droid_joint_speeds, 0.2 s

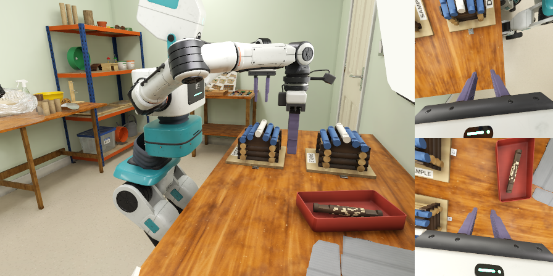R joints 119 40 -111 84 -68 90 -140, 513 -240 148, 0 1 -100, 2 -100 -1, 40. L joints 129 70 -103 112 112 -108 -48, 368 344 194, 0 0 -100, -100 3 0, 40. Torso joints 215. Base. Camera 489 -1011 404, -28 92 -29, 96 28 -2

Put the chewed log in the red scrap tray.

done
